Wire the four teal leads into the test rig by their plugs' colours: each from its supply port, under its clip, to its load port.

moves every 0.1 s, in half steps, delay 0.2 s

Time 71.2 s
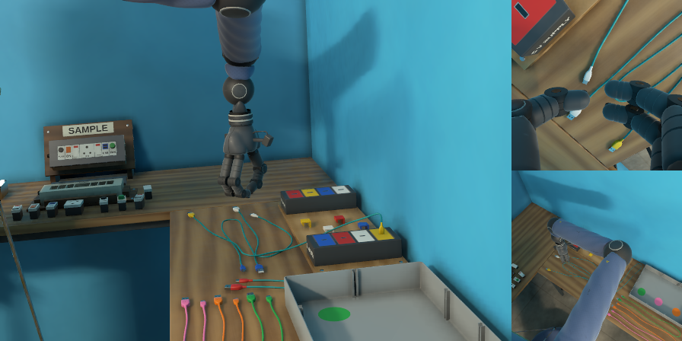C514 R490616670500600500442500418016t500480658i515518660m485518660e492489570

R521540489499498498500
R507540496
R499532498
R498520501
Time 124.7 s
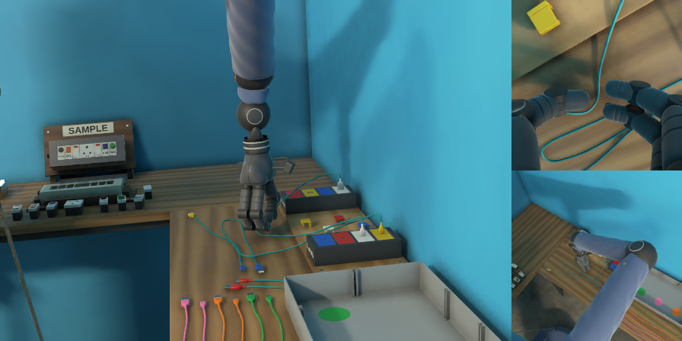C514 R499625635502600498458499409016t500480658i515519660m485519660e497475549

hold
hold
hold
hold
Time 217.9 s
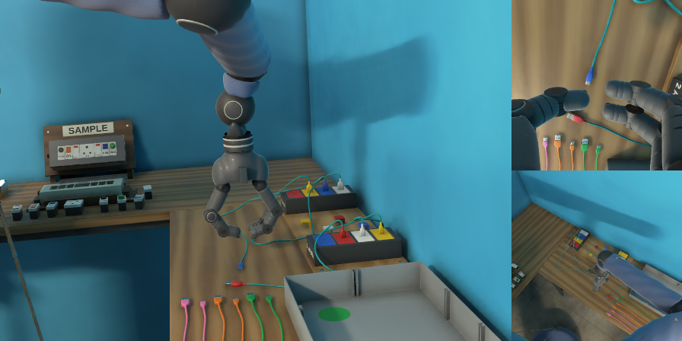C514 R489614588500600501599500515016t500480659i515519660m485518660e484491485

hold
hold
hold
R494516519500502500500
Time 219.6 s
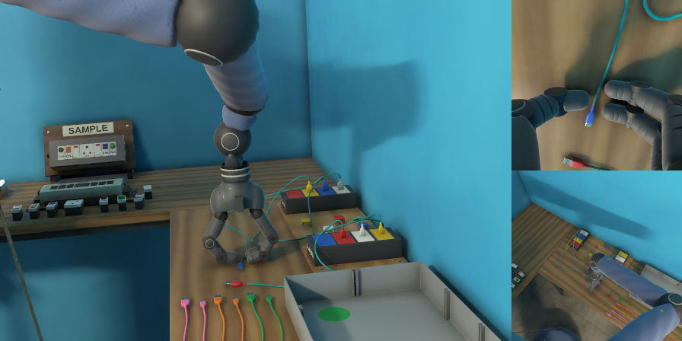C514 R486630596500600500599500512016t500480658i515518660m485518660e486503497

Rt500500501i500500501
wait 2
R498502501t500501501
R496500502t500504501i500496501m500496501
hold
R498500501t500504500i500495500m500495500
R497500499t500504500i500495500m500495500
Ri500495500m500495500
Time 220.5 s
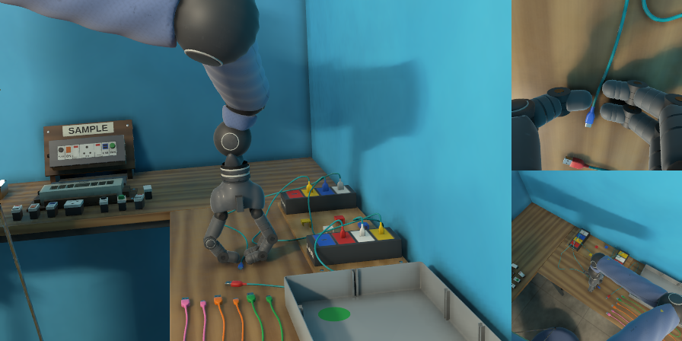C514 R487630597501600500599500512009t500484659i515515660m485515660e486503497

Rt500503500i500495500m500495500
Rt500504500i500495500m500495500
Ri500495500m500495500
Rt500504500i500495500m500495500
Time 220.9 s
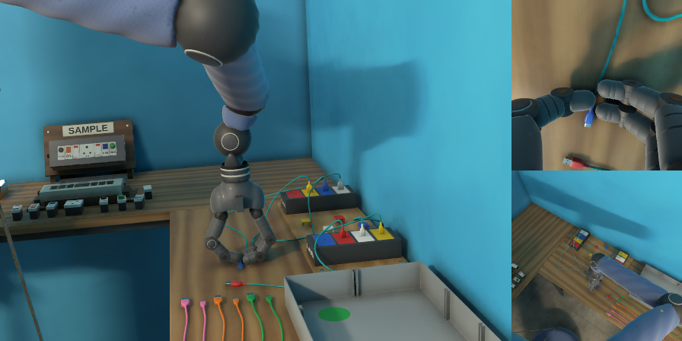C514 R486630596501600500599499512000t500487658i515509660m485509660e486503497

Rt500504500i500495500m500501500
Rt500504500m500501500
Rt500505500
hold
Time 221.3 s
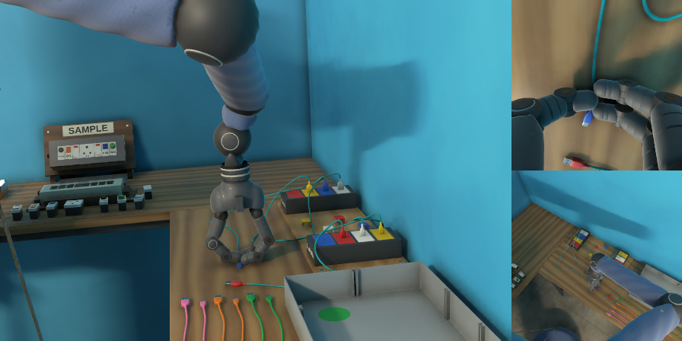C514 R486630596501600500599499512000t500490659i515506660m485507660e486503497

Rt500501499i500498499m500499499
Rt500502498i500496498m500497499
Rt500503497m500496498
hold
hold
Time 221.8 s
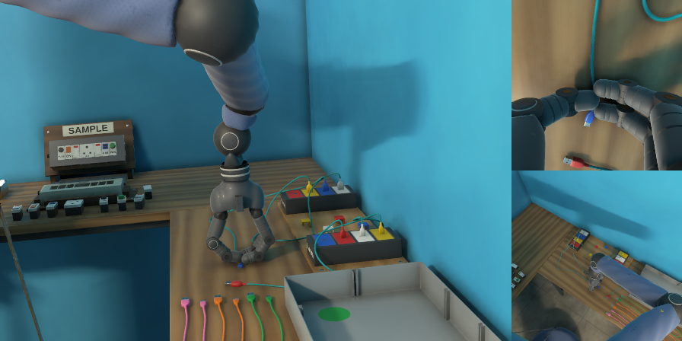C514 R486630596501600500599500512000t500491659i515505661m485507660e486503497

hold
R498494501
R498488501
R498480501
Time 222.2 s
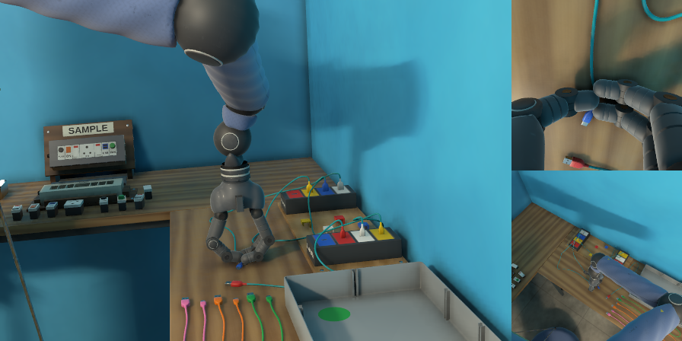C514 R486630596501600500599499512000t500491659i515505660m485506660e486503497

R496474502
R496466502
R496466502
R498476501
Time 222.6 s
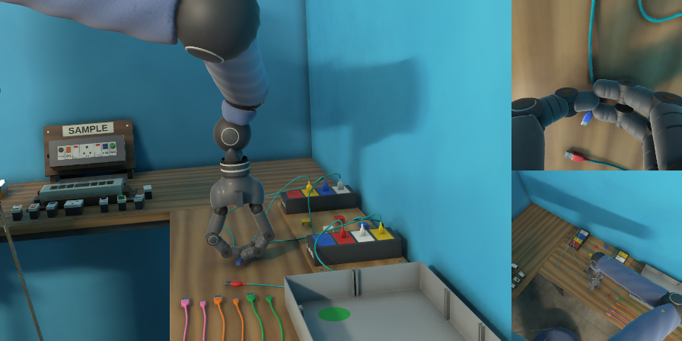C514 R486627596501600500599499512000t500491659i515505661m485506660e486501496

hold
hold
hold
R498480501e503484496
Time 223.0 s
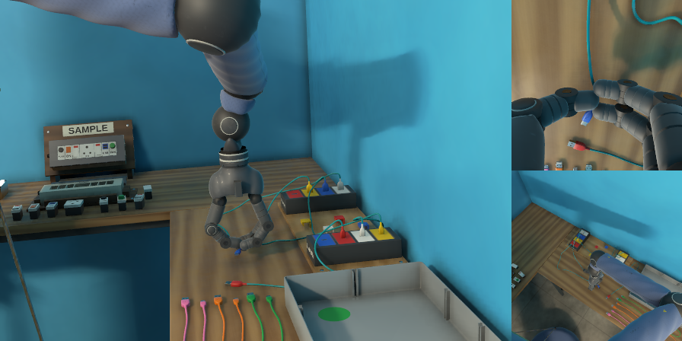C514 R486623596501600500599499512000t500491659i515505661m485506660e486499496

R500460500503500501500e503470483
R510442497519496502500e486456433
R517438494535490502500e459466381
R526434489546488501500e436480353
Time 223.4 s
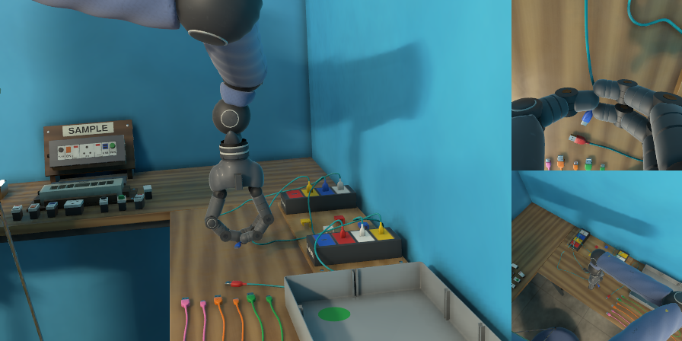C514 R487617596500600502599500513000t500491659i515505661m485506660e487496495

R533440490551488499500e421494350
R544444489555488497500e413498356
R555446490561486496500
R568450488569486494500
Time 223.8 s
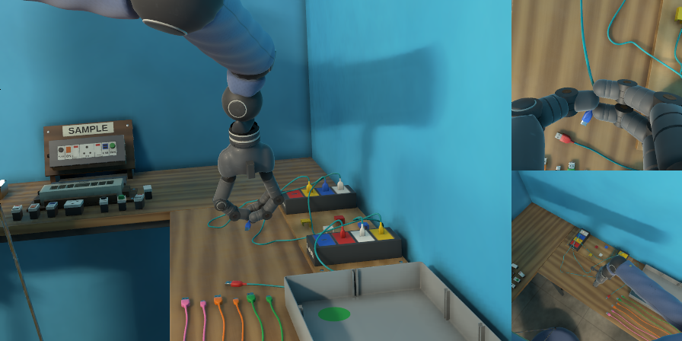C514 R493605595499594533598494520000t500491659i515505661m485506660e476490469

R579456484574486491500
R589466481576488490500
R591478480575490489500e453552470
R590490483571492486500e471568497
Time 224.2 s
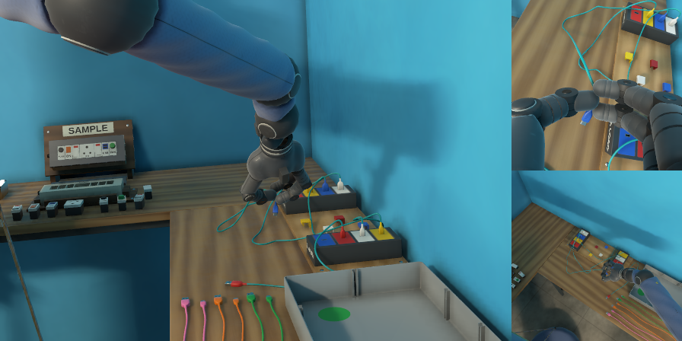C514 R508594594496569573595480524000t500491659i515505661m485506660e458493446

R573496485561494487500e485574514
R548500489545498491500e491566518
R527498495526500493500
R508500498512502496500
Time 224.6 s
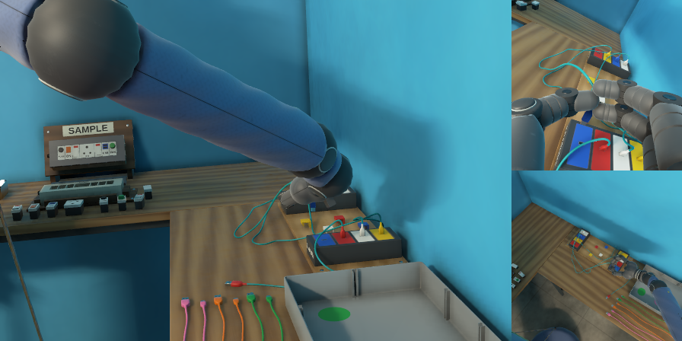C514 R525591591495531595591463517000t500491659i515505661m485506660e452505444

R498498501
hold
hold
hold
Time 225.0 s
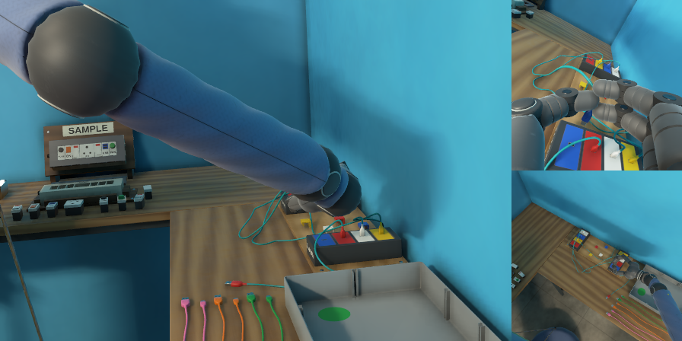C514 R527591590496523597591460514000t500491659i515505661m485506660e451510445

hold
R499498503
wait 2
R498502501502500499500
R497524499511496499500
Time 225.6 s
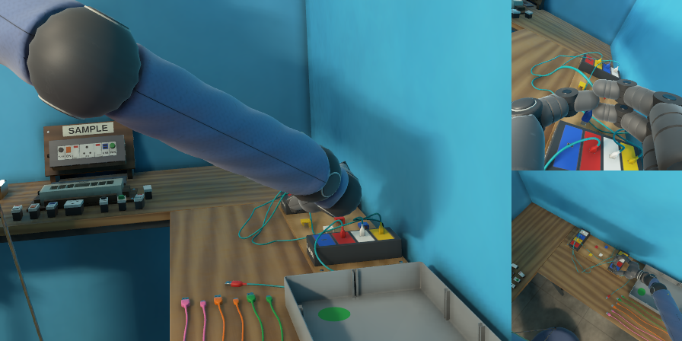C514 R528591591496523597591460513000t500491659i515505660m485506660e452510445

R497548499520492499500
R497556499520492499500
R498548496513494500500
R498534496
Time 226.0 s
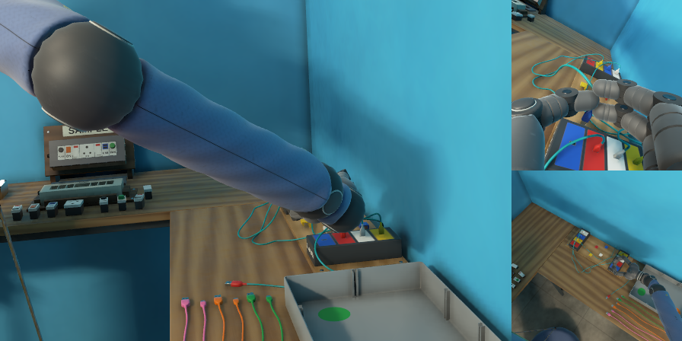C514 R528596590493516599590459513000t500491659i515505660m485506660e452516449

R499522498504500498500
R499510498
R498504501500500500500
R499498503
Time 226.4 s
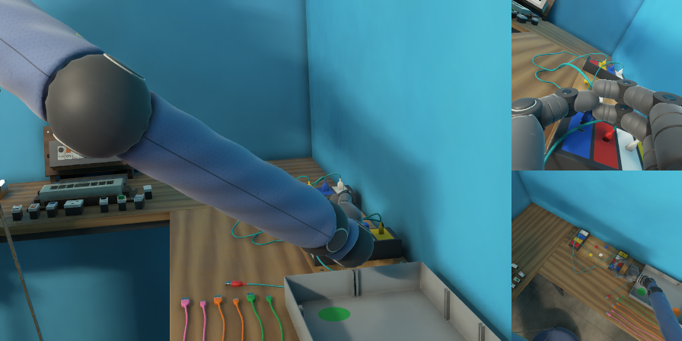C514 R528605589490509599590458513000t500491659i515505660m485506660e452524454

hold
hold
hold
hold
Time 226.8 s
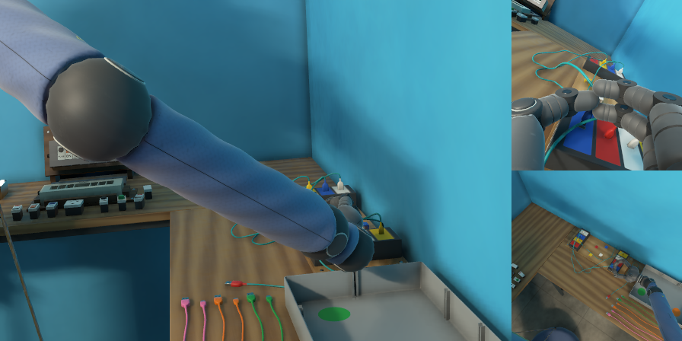C514 R528606589490509599590458513000t500491659i515505660m485506660e452524454

hold
R496496500
hold
hold
R498496501
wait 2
R500498500
R501498497
hold
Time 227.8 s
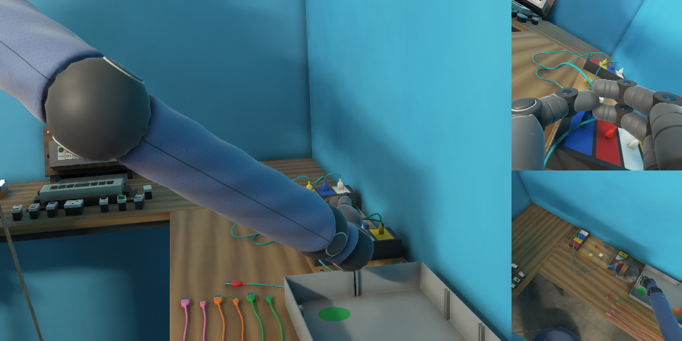C514 R528605589490509599590458513000t500491659i515505660m485506660e452524454

R498498501
hold
hold
hold
R498498501
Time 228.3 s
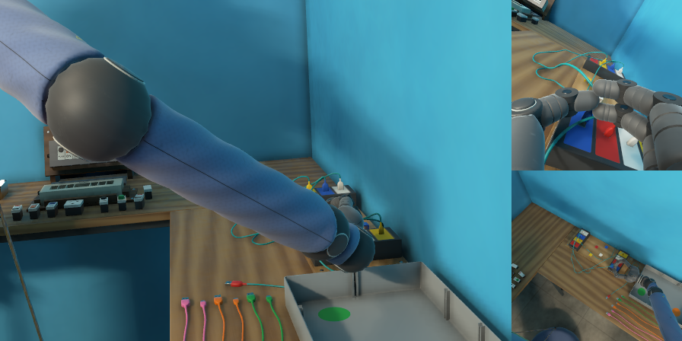C514 R528606589490509599590458513000t500491659i515505660m485506660e452524454

R498500501
R496502502
R496504502
hold
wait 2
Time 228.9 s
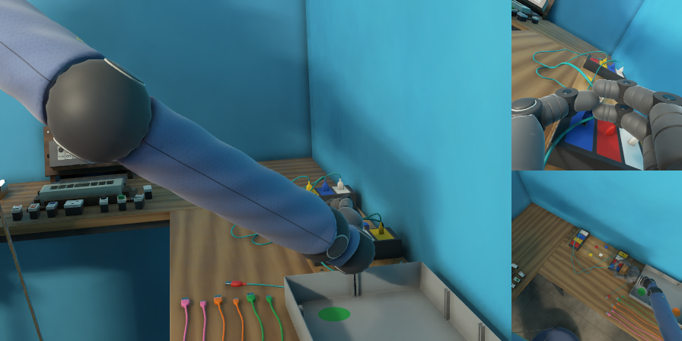C514 R528607589490509599590458513000t500491659i515505660m485506660e452525455

hold
R498500501499500498500
R497502499494500492500
R498504496489498488500
R498508496486498487500
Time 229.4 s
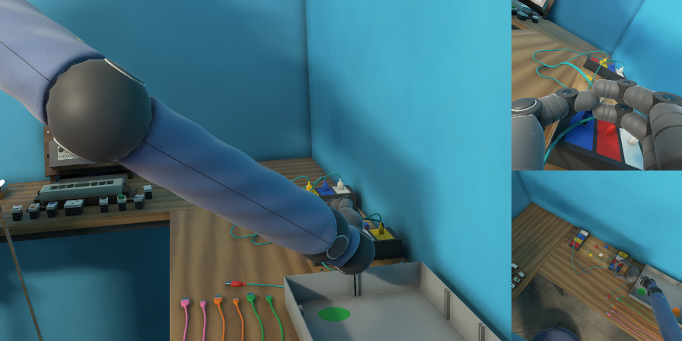C514 R528607589490510599589457513000t500491659i515505661m485506660e452525455

R496514497486498487500e517474503
R495518496t500503498i500496498e513486507
R494522496t500504498m500495498
R492528497t500503498i500497498m500495498
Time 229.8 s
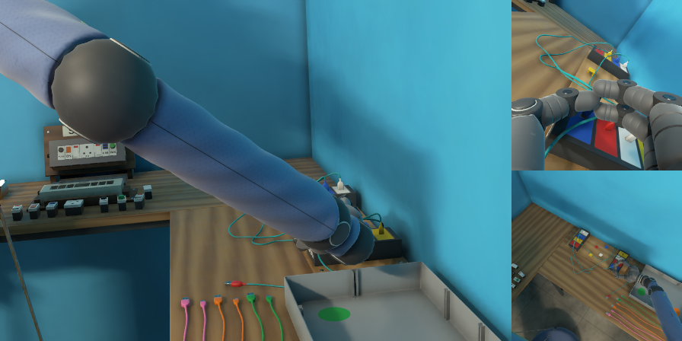C514 R528609588491519598584449518000t500492658i515505661m485508661e455519454

R493532499498500501500
R494526501
R495522503t500502499
R493520504
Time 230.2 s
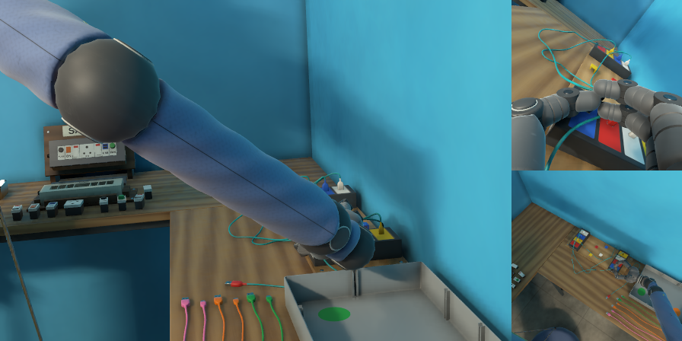C514 R529611588491519598584448518000t500493658i515506661m485512662e456519455

R492518502
R490518498
R491518496t500503498i500495498m500490496
R496516497
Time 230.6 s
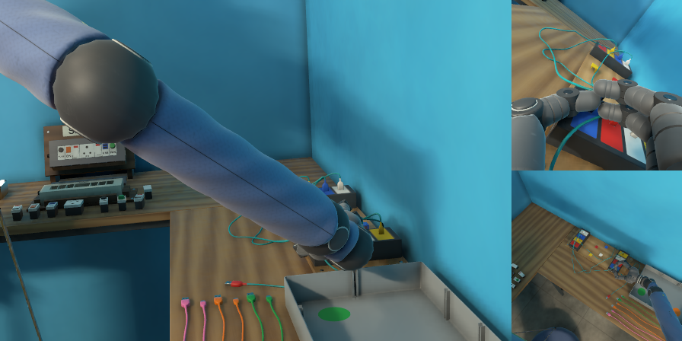C514 R528612588491519598584448518000t500493658i515505660m485513662e455520455

R500514500t500502499i500496498m500491496
R498516501
R497516504
hold
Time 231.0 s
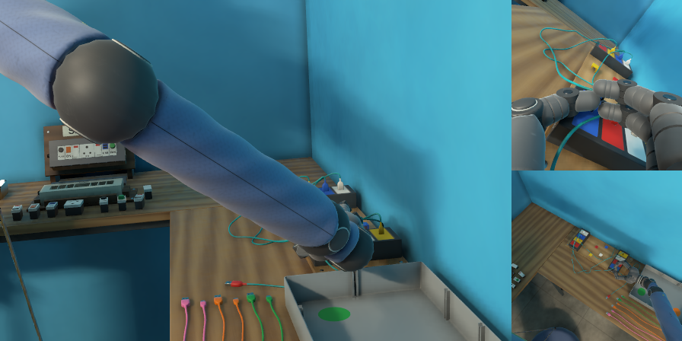C514 R528612587491519598584449518000t500492658i515505660m485513662e455520455

R495516503t500504498i500495498m500490496
hold
Rt500505497i500494497m500489495
R496514502
R496510502
R495504503t500506496i500493496m500488494
R495498503
R495494503
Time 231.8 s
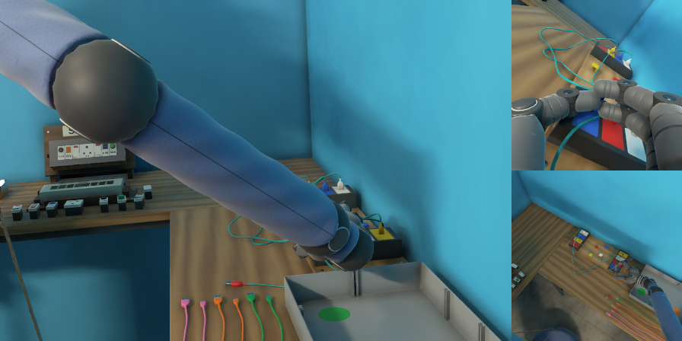C514 R528612587491519598584449518000t500493658i515505661m485513662e455520455

R495494503t500508495i500493495m500487493
Ri500492495
Rm500487494
Rt500509494
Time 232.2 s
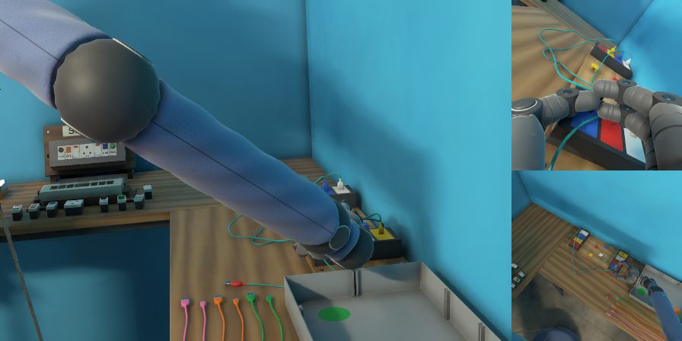C514 R528611587491519598584449518000t500492658i515504661m485511662e455519454

Ri500491494m500487493
Rt500510493
Rm500486493
Rt500506495i500495495m500490494
Rt500496498i500505498m500499496
Rt500489500i500513499m500506498
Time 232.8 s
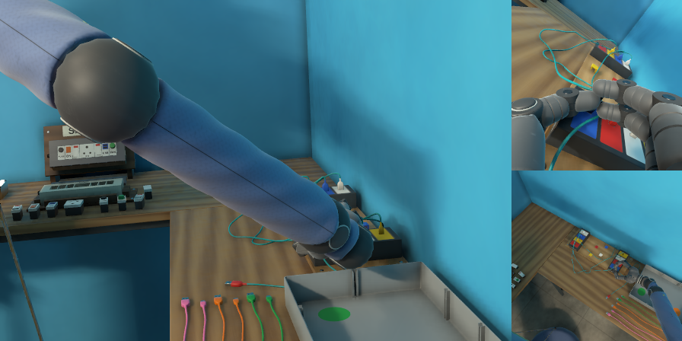C514 R528611588491519598584449518000t500492658i515504661m485511662e455519454

Rt500488501i500514500m500507498
Rt500490502i500515502m500507500
Rt500496501i500507501m500506500
Ri500502500
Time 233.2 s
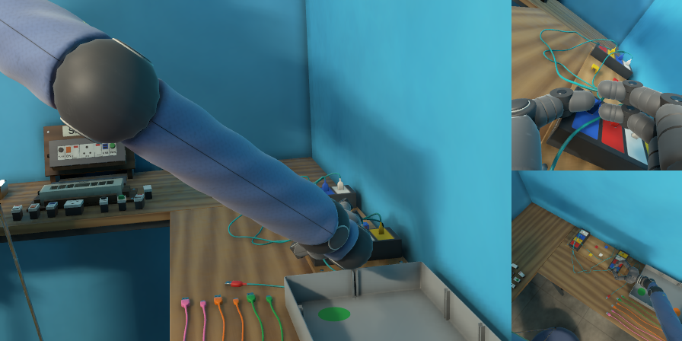C514 R528611588491519598584449518008t500484658i515513659m485515660e455519454

Ri500498500
Ri500498500m500502501
hold
R499496498m500501501
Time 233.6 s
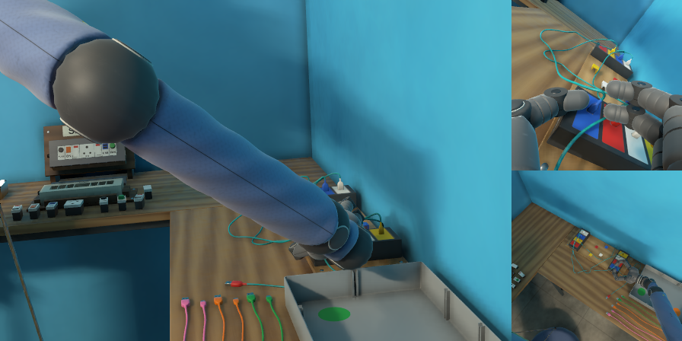C514 R528611588490519598584449518017t500480659i515519660m485520659e455519454

R499494494m500500501
R501488484
R501482475m500498500
R500470469
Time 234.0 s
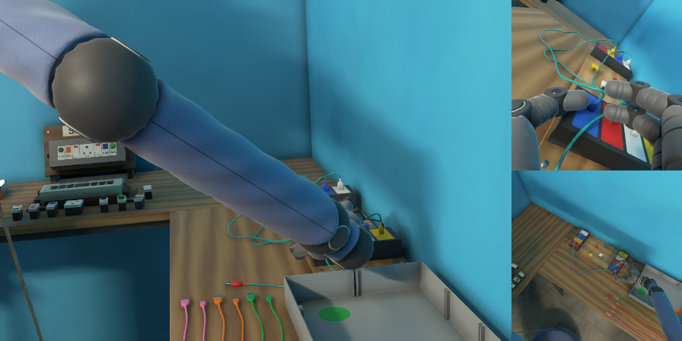C514 R528611586491519598584449518017t500480659i515518660m485520660e455519454

R499458471499500498500t500496500i500504500m500502500
R500456482495498487500t500488500i500512500m500512500
R498462496489494470500t500482504i500520507m500520507
R499456512480488452500t500482512i500524517m500523516e512442485
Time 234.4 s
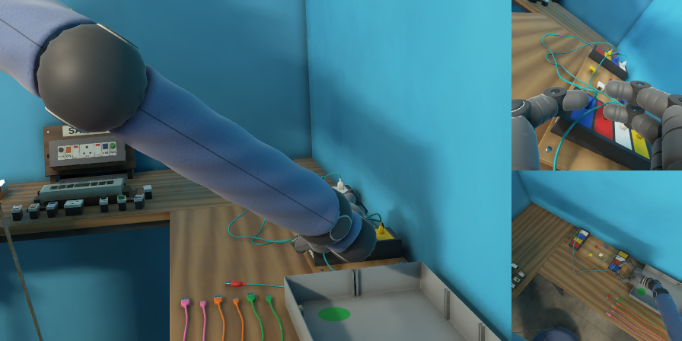C514 R528604580491520598584448518020t500478659i515520660m485520660e452515449

R500446518472482436500t500485515i500517515m500517515e509438482
R500446531468476429500e514448493
R500452543465472428500e526446507
R501466555464466429500
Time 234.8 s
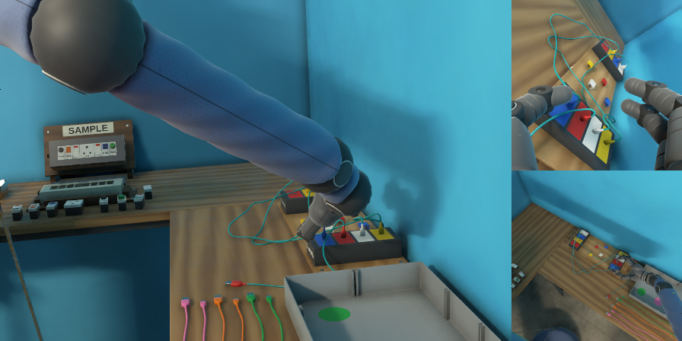C514 R529596582494538592556425535066t500456672i515545676m485545676e454503444

R503476559463462432500
R503490563462458434500t500499500
R503498563461456437500
R502506562460452440500e571448581
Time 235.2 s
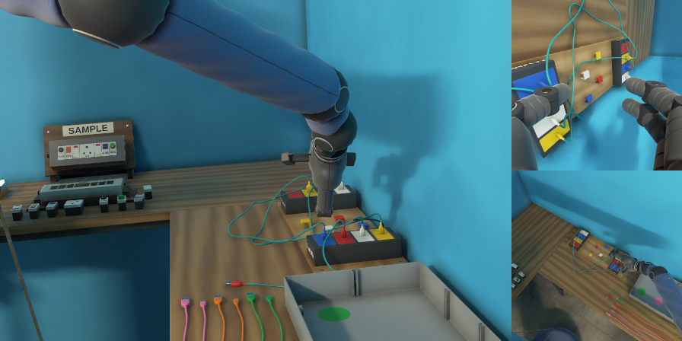C514 R530591592498559580509420559069t500454675i515545676m485546677e461491448

R501512560460450444500
R502518557457446448500
R501524555456444453500
R501528555453440457500e568454632
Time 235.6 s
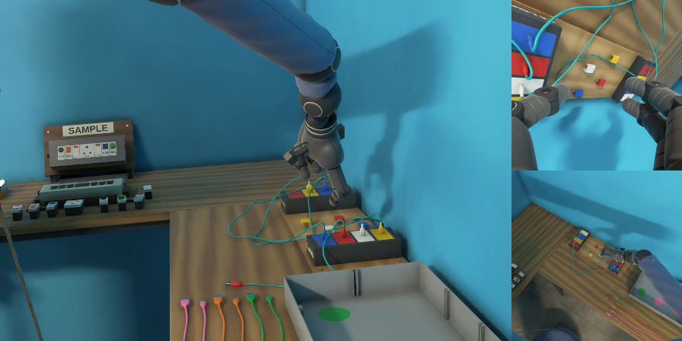C514 R531594605505581559449452571070t500453675i515545676m485546677e475481464

R501530555453438461500e564450642
R502532553453438466500e554474645
R500538547453440470500e543498640
R500532547454440476500e536490654
